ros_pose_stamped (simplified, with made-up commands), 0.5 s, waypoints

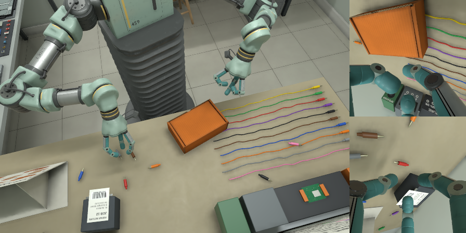R 483 -327 153, 47 -19 -86, 82 -26 50, 34, tips 0 -25 147, 22 12 146, -22 13 147. L 505 133 196, 12 -43 -90, -29 85 -44, 9, tips 0 0 147, 16 -10 108, -16 -9 108. Base. Camera 875 -270 944, -45 20 -87, 51 86 -7
right_pose: {position: {x: 0.4827, y: -0.3274, z: 0.1529}, orientation: {x: 0.783, y: 0.566, z: 0.140, w: 0.220}}
right_gripper: {position: 0.0343}
right_thumb: {thumb_x: 0.0000, thumb_y: -0.0249, thumb_z: 0.1468}
right_index: {index_x: 0.0221, index_y: 0.0123, index_z: 0.1463}
right_middle: {middle_x: -0.0219, middle_y: 0.0127, middle_z: 0.1465}
left_pose: {position: {x: 0.5051, y: 0.1329, z: 0.1958}, orientation: {x: -0.159, y: 0.961, z: -0.226, w: 0.027}}
left_gripper: {position: 0.0089}
left_thumb: {thumb_x: 0.0000, thumb_y: -0.0001, thumb_z: 0.1470}
left_index: {index_x: 0.0160, index_y: -0.0095, index_z: 0.1081}
left_middle: {middle_x: -0.0162, middle_y: -0.0091, middle_z: 0.1081}
base: {forward: 0.0000, left: 0.0000, turn_left: 0.000}

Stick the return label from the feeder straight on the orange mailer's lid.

right_pose: {position: {x: 0.4880, y: -0.4473, z: 0.1531}, orientation: {x: 0.787, y: 0.503, z: 0.193, w: 0.301}}
right_gripper: {position: 0.0349}
right_thumb: {thumb_x: 0.0000, thumb_y: -0.0251, thumb_z: 0.1469}
right_index: {index_x: 0.0224, index_y: 0.0124, index_z: 0.1464}
right_middle: {middle_x: -0.0215, middle_y: 0.0126, middle_z: 0.1465}
left_pose: {position: {x: 0.5050, y: 0.1324, z: 0.1957}, orientation: {x: -0.159, y: 0.961, z: -0.227, w: 0.027}}
left_gripper: {position: 0.0090}
left_index: {index_x: 0.0161, index_y: -0.0096, index_z: 0.1080}
left_middle: {middle_x: -0.0163, middle_y: -0.0092, middle_z: 0.1081}
base: {forward: 0.0000, left: -0.0001, turn_left: 0.000}
